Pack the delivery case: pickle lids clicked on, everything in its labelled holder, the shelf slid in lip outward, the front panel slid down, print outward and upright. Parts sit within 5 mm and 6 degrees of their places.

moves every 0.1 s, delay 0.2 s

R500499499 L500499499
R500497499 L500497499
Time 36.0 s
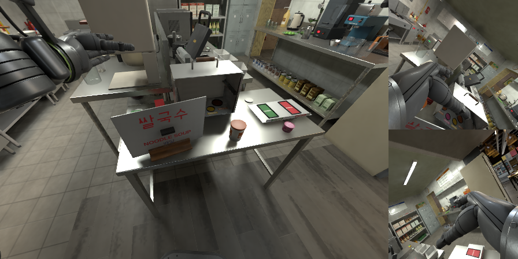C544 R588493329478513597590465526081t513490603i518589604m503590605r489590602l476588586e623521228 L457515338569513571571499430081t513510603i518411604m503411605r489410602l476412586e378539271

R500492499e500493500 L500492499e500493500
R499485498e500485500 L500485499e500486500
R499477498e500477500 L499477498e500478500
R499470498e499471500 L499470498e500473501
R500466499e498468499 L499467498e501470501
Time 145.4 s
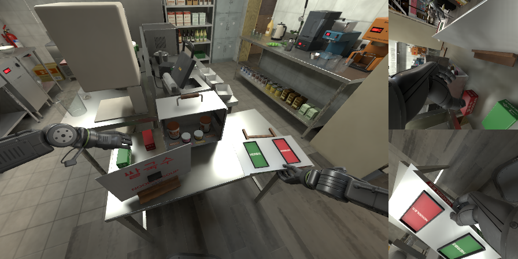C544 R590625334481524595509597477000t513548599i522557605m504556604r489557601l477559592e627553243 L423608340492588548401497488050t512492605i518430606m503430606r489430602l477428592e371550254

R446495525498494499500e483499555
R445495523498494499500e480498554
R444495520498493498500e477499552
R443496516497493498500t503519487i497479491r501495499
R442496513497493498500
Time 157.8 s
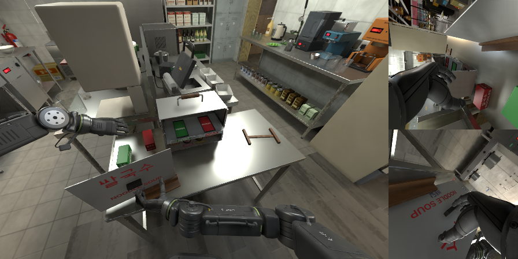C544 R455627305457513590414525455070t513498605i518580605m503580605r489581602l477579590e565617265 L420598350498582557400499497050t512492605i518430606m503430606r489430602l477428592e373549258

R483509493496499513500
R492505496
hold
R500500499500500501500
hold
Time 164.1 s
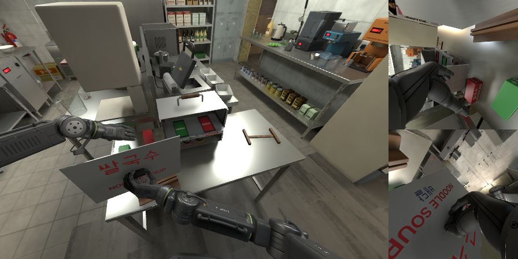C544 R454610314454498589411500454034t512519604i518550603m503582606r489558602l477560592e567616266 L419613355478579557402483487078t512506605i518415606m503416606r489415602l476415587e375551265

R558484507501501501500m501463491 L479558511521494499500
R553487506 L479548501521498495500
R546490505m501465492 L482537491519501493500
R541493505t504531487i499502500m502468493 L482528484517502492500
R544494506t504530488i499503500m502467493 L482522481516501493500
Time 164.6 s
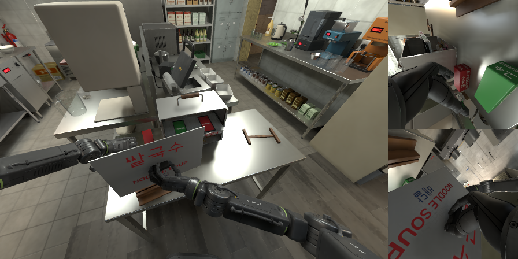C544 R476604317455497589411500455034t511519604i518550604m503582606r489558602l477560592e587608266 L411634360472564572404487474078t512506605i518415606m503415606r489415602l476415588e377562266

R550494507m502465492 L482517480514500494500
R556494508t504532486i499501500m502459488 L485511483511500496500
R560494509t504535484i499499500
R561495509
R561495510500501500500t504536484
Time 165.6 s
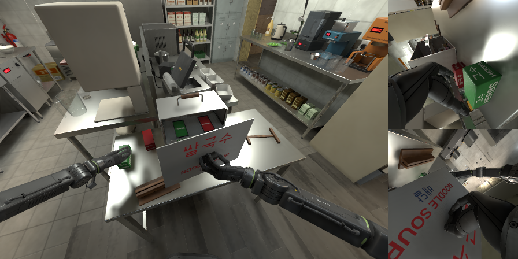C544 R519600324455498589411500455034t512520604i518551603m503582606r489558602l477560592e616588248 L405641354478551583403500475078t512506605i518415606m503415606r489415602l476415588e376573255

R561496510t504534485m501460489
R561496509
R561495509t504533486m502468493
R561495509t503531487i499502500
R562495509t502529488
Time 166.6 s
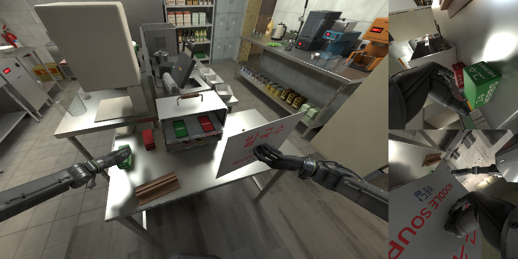C544 R567598332455498589411500455034t512519604i518551604m503582606r489558602l477560592e626568237 L405640354478551583403500475078t512506605i518415606m503415606r489415602l476415588e375573255

R518498502t503531487m501464491
Rt504532487i499501500m501461489
Rt504533486i499500500
hold
Rm504463491
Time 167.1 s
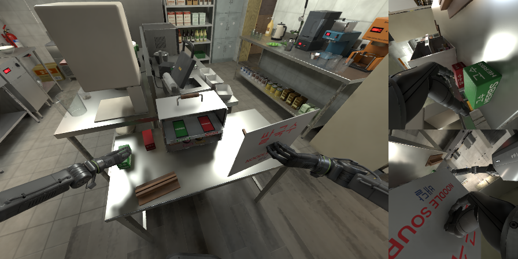C544 R575597333455497589411500455034t513519604i518551603m501581605r489558602l477560592e626567237 L405640354478551583403500475078t512506605i518415606m503415606r489415602l476415588e375573255

Rt502533486m504465491
Rt501532487i499501501
L500500499
R499499499t502531488i499502501m503467493 L499500499
Rt502530489m503471495
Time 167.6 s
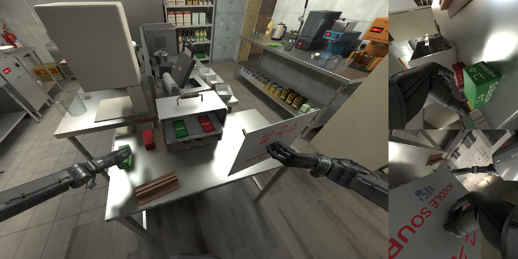C544 R575597333455497589411500455034t513519604i518551604m502582605r489558602l477560592e626567237 L405641354478551583403500474078t512506605i518415606m503415606r489415602l476415588e375573255

Rt502529489i499503500
Rt502528490i499504501m502467493
Rt502529489m502462490
Rt503533486i499500500m502461489
Rt503534485i499499500m502461489
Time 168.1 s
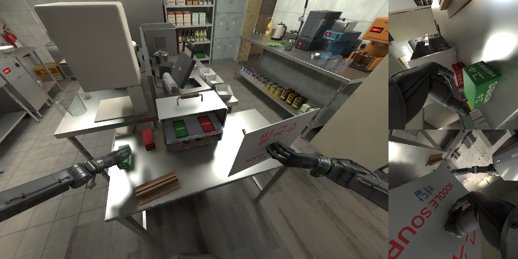C544 R575597333455497589411500455035t512519604i518551604m503582606r489558602l477560592e626567237 L405641354478551583403500475078t512506605i518415606m503415606r489415602l476415588e375573255

Rt503534486m502462490 L500502499
Rt503533486i499500500m502464491 L500509499
Rt503532487i499501500m502466492 L500515498
L500519498500499500500
Rt503531488m502464492 L500520499
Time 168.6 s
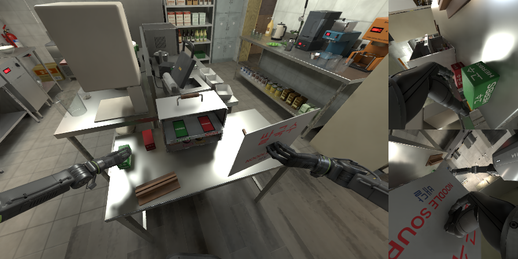C544 R575597333455497589411500455034t512519604i518551604m503582606r489558602l477560592e626567237 L405643354478551583403500475078t512506605i518415606m503415606r489415602l476415588e376574255

Ri499501500m502462490 L500519499
L500516499500500500500
Rt503532487 L500511499
L500505499
Rt504533486
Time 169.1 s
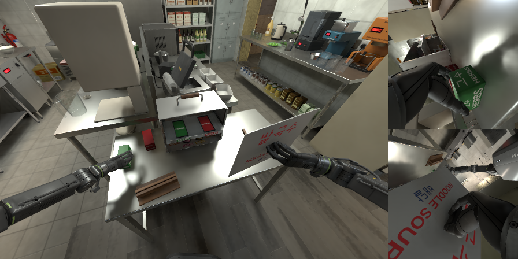C544 R575597333455497589411500455035t512519604i518551603m503582606r489558602l477560592e626567237 L405650354478551583403500474078t512506605i518415606m503415606r489415602l476415588e378579256

Lt500497500i500501500m500503500r500503500l500501501
Lt500491500i500507500m500509500r500509500l500505503
Lt500489500i500509500m500511500r500511500l500508504
Lt500490500i500509500m500511500r500511500l501510503
Lt500490500i500509500m500512500r500512500l501510502
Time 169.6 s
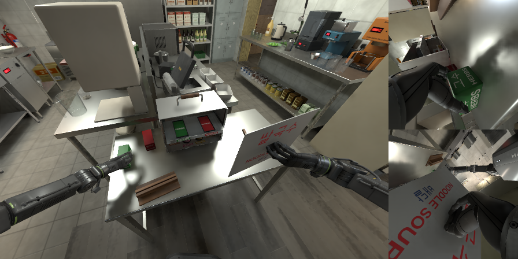C544 R575597333455497589411500455035t512519604i518551603m503582606r489558602l477560592e626567237 L405651354478552583403500474064t513499605i518422606m503423606r489423602l476420590e378579257

Lt500489500i500509500m500511500r500511500l500512501
Lt500502500i500508500m500500499r500505500
Lt500499500i500497499m500501499r500500499l499500498
Lt500492499i500498499m500502499r500498500
Lt501484499i499501500m500504500
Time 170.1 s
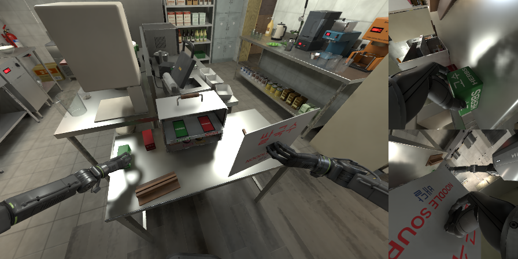C544 R575597333455497589411500455035t512519604i518551603m503582606r489558602l477560592e626567237 L405651354478552583403500474053t513496605i518430606m503430605r489435602l477435592e378579257

Lt501484499i499505500l500499500
Lt500485499i500508500m500509499r500501500l500501500
Li500509499m500510498r500502500l500503500
hold
hold
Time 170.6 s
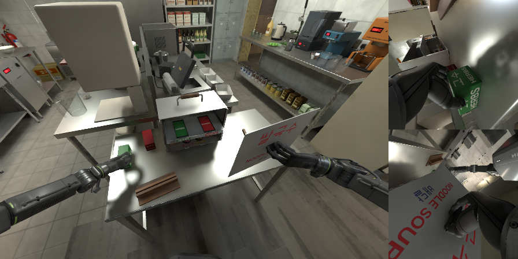C544 R575597333455497589411500455035t512519604i518551603m503582606r489558602l477560592e626567237 L405651354478551583403500474050t513491605i518428605m503429606r489434602l477432591e378579257

L500487498
L503474497
L512461493
L524455489
L537452485500501499500
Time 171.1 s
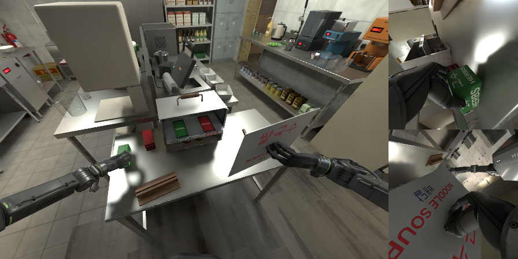C544 R575597333455497589411500455035t512519604i518551603m503582606r489558602l477560592e626567237 L406645353477552583404500474050t513492605i518429605m503430605r489435602l477434591e377576254

L545450483
L550449482
L551448483
L554450485
Rt505533486i499500500m501462490 L558453488
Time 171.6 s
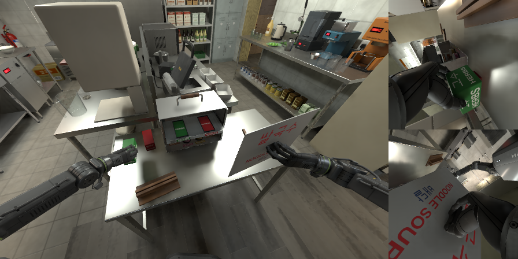C544 R575597333455497589411500455035t512519604i518551603m503582606r489558602l477560592e626567237 L424626347479553582403500475050t513492605i518429605m503430605r489435602l477434591e378584242

L563459491501499500500
L567465494501498500500t499484498i500506500m501508499
L571472496e554551530
L573478499501498499500
Rt501532487i499500500 L575485503
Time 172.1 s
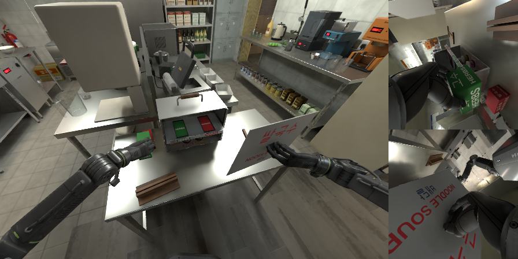C544 R575597333455497589411500455034t515520604i518551604m500581605r489558602l477560592e626567237 L449611344477552582404500473050t513492605i518429605m504429605r489435602l477434591e392603246

L575492507501499499500
L571499514
L565504521501500500500
Rt500531487i499501500m504463490 L552506523501501501500
L538507522
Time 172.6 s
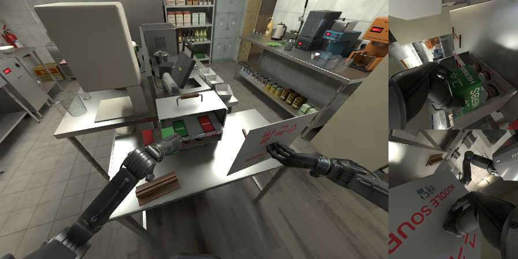C544 R575597333455497589410500455034t515519604i518551604m500581605r489558602l477560592e626567237 L478608349476552582404501471050t513492605i518429605m504429606r489435602l477434591e418616261

R498498498 L522505515500502500500
Rt500533486i499500500 L510503508
hold
hold
hold
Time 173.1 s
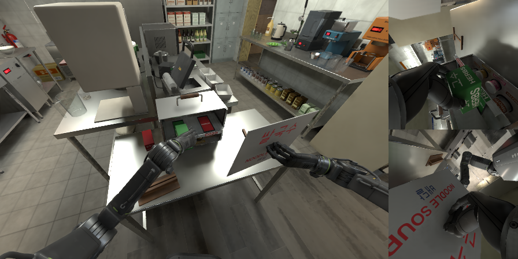C544 R574597333455497589411500455034t513520604i518551603m501581605r489558602l477560592e626567237 L488610355477552582404500473050t513492605i518429605m504429606r489435602l477434591e427617267

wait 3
L498500499
L497500499
hold
L498499499
hold
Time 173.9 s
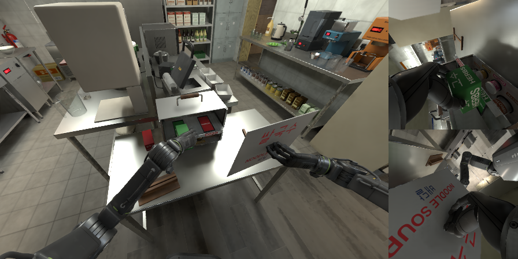C544 R574597333455497589411500455034t513520604i518551603m501581605r489558602l477560592e626567237 L488611355477552582404500473050t513492605i518429605m504429606r489435602l477434591e427617267

hold
L496500510502500501500
Rt500534486m504462490 L493501521503500501500
L490502531504500501500
L488502536505500501500
Rt502534486i499501501m502466493 L487502539505501501500
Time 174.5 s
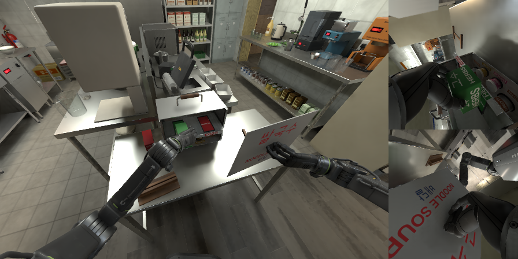C544 R574597333455497589411500455034t511519604i518551603m503582605r489558602l477560592e626567237 L486611360476550583404500473050t513492605i518429605m504429606r489435602l477434591e426616270

Rt504533486i499502501m501468493 L487502539505501501500
L487505538505501501500
Rt505532488i499503501m500467493 L488508535e503491516
Rt505531488m500465492 L490510529
L492510522
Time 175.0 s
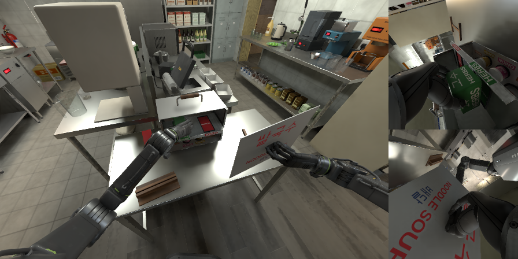C544 R574597333455497589411500455035t509519604i518551604m505582606r489558602l477560592e626567237 L482613376476544587404500474050t513492605i518429605m504429606r489435602l477434591e425611277

Rt505530489i499503501m500466493 L495506513
hold
Rt504529489i499504501m501465492
hold
hold
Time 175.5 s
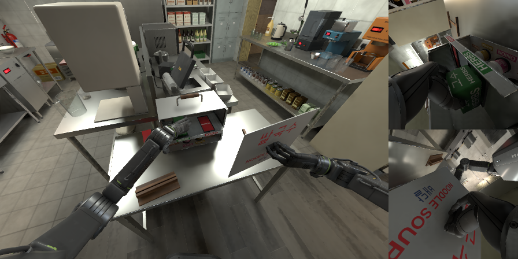C544 R574597333455497589411500455035t512519604i518552604m502582606r489558602l477560592e626567237 L480616382477544587403500474050t513492605i518429605m504429606r489435602l477434591e426610279

Rt503530488i499502500m502463490
L499500499
L499502499
Rt503532487i499501500m502463490 L499504499
L499506498
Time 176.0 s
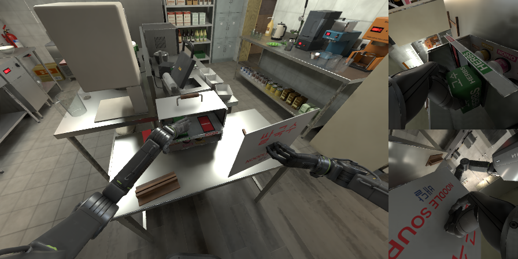C544 R574597333455497589411500455035t512519604i518552604m502582605r489558602l477560592e626567237 L480616382477544587403500474050t513492605i518429605m504429606r489435602l477434591e426610279

Rt503533486i499500500m502462490 L499506498t500485498i500507500m499509498
L499505498
hold
hold
hold
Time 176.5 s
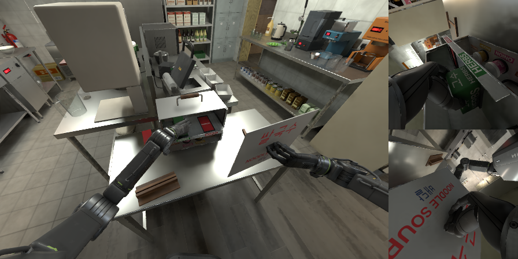C544 R574597333455497589411500455035t512519604i518552604m501582605r489558602l477560592e626567237 L480618382477544587403500474050t513492604i518429605m503429605r489435602l477434591e427610279

Lt500489499i500505500m500507499
Lt500496500i500502500m500502500
Lt500501500i500499500m500499500r500499500l500499500
Lt500501500i500498500m500499500r500498500l500498500
Lt500502500i500498500m500498500r500497500l500497500
Lt500502500i500497500m500498500r500497500l500497500
Lt500506500i500495500m500494500r500493500l500493500
Lt500510500i500490500m500490500r500485500l500485497
Lt500510500i500491500m501490500r500486500l500486496
Lr500489500
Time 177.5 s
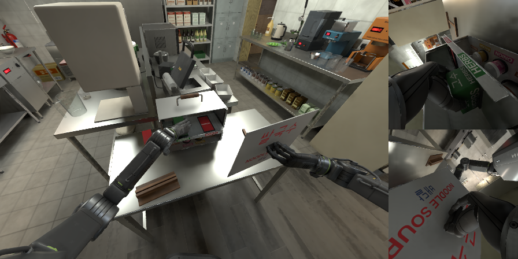C544 R574597333455497589411500455035t512519604i518552604m501582605r489558602l477560592e626567237 L480618382477544587403500474061t512497605i518424605m503424606r489429602l476427592e427610279

hold
hold
L499498498
L501494492
L503489484
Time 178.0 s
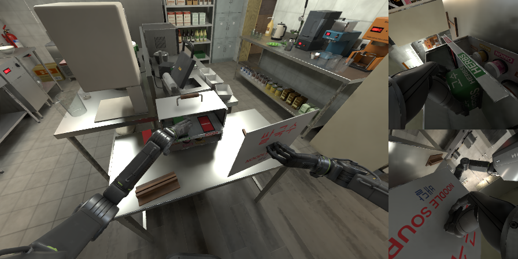C544 R574597333455497589411500455035t512519604i518552604m501582605r489558602l477560592e626567237 L480618382477544587403500474078t512506604i518416605m503416606r489415603l477417588e427610279

L504485477
L505484474
Rt501533486 L505485475
L505487479
L503491485
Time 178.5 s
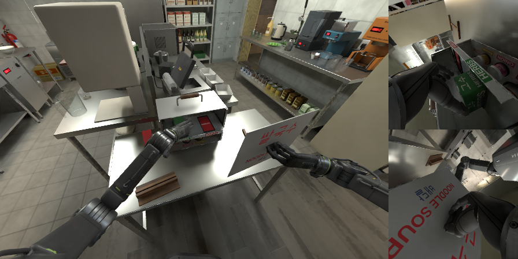C544 R574597333455497589411500455035t512519604i518552604m501582605r489558602l477560592e626567237 L482613374477543587403500474078t512506604i518416605m504416606r489415603l477417588e426612275

hold
hold
hold
hold
L488499492499499500500
L476498484498498501500
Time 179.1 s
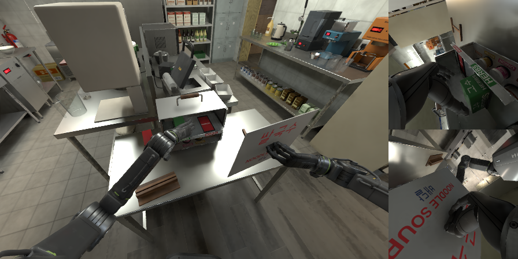C544 R574597333455497589411500455035t512519604i518552604m501582605r489558602l477560592e626567237 L483611371477544587403500474078t512506604i518416605m504416606r489415603l477417588e426613274

L461497475497496501500
L449497469497496501500
L440499468497496500500
L435503471497496500500e450488463
L434510483e453484466
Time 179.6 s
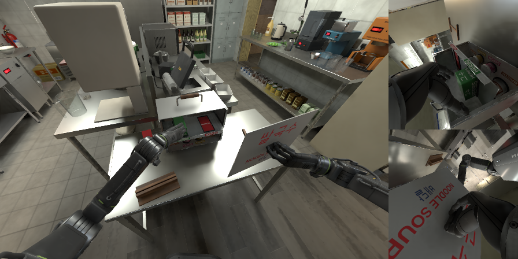C544 R574597333455497589411500455035t512519604i518552604m501582605r489558602l477560592e626567237 L468611362473546584405498470078t512506604i518416605m504416606r489415603l477417588e413612265

L435519497498497500500
L441528515
L448536529499497499500
L457542541499497499500
L465545546499496499500
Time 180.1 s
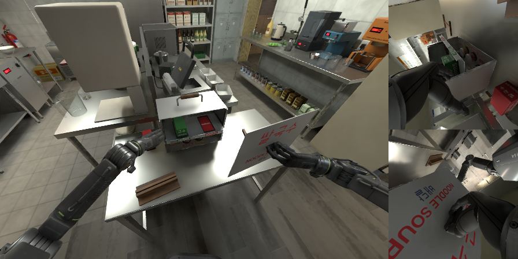C544 R575597333455497589411500455035t512519604i518552604m501582605r489558602l477560592e626567237 L445619362470549582406498467078t512506604i518416605m504416606r489415603l477417588e398606257

L472545547499496499500
L478542545499497498500
L484534537499497498500
L488526528
L493515516
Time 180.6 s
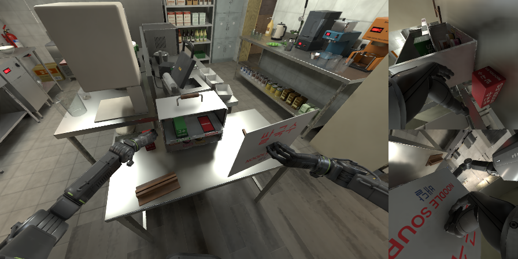C544 R575597333455497589411500455035t512519604i518552604m501582605r489558602l477560592e626567237 L433637380468551580407500463078t512506604i518416605m504416606r489415603l477417588e401602268

L496507508
hold
hold
L500500499
hold
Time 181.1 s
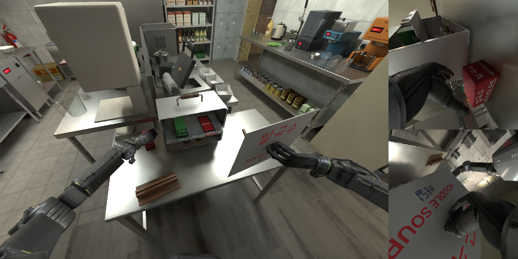C544 R575597333455497589411500455035t512519604i518552604m501582605r489558602l477560592e626567237 L431641385467551579408500462078t512506604i518416605m504416606r489415603l477417588e403601273

hold
hold
L500499498
L501499498
hold
hold
L500499499
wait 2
L499507499
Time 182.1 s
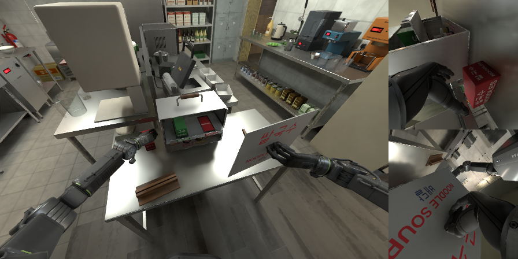C544 R575597333455497589411500455035t512519604i518552604m501582605r489558602l477560592e626567237 L432641385467551579408500462078t512506604i518416605m504416606r489415603l477417588e403601272

L499514499
L499519499
L499519499
L500519499
L500517499
L500512499
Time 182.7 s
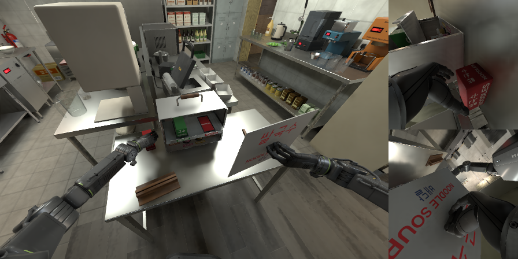C544 R575597333455497589411500455035t512519604i518552604m501582605r489558602l477560592e626567237 L432647385467551579408500462078t512506604i518416605m504416606r489415603l477417588e404602274

hold
hold
Lt500497500i499503500m500502500r500501499l500503501
Lt500492500i499509500m500507500r500507499l500508503
Lt500488500i500512500m500511500r500511500l500512503
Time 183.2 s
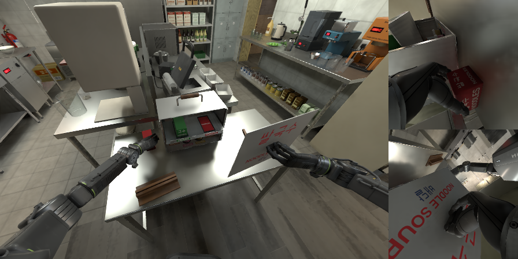C544 R575597333455497589411500455035t512519604i518552604m501582605r489558602l477560592e626567237 L432651385467551579408500462078t512506604i518416605m504416606r489415603l477417588e405602275

Lt500489500i500511500m500511500r500512500l500513501
Lt500489500i500511500m500511500r500513500
Lt500489500i500510500m500512500r500511500
Lt500493500i500503500m500500499r500503500l499496499
Lt501484499i500506500m500500499
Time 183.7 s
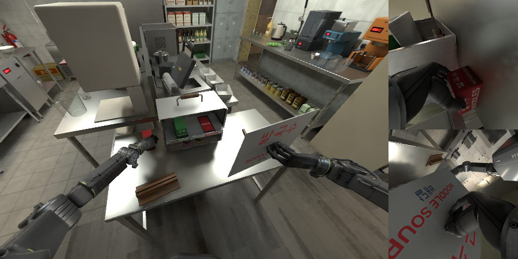C544 R575597333455497589411500455035t512519604i518552604m501582605r489558602l477560592e626567237 L432651385467551579408500462052t512494605i518429606m504429606r489431602l477435592e405602275

Lt502476497i500509499m500502499
Lm500504499
Rt500533486 Lt501478496i499514498m500508499r500502500l500502500
Lt501478496i499516498
Lm500509499
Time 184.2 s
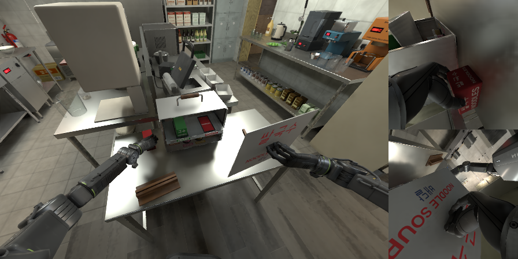C544 R575597333455497589411500455035t512519604i518552604m501582605r489558602l477560592e626567237 L432651385467551579408500462050t513490605i518428606m503428605r489432602l476431592e405602275

Rt501533487i499501500m503463491
hold
L499497498
Rt502532487m503464492 L499487498
L501475495
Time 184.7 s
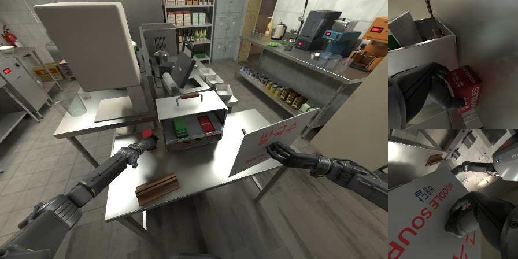C544 R575597333455497589411500455035t510519604i517551603m502582605r489558602l477560592e626567237 L432651385467551579408500462050t513491605i517429605m503428605r489434602l476433592e405602275

Rt503533487m502463491 L506466484500501500500
Rt505534486 L512462471
L517461457500501500500e493516461
L521458448501501500500e494516456
L525457443501501500500e496515456
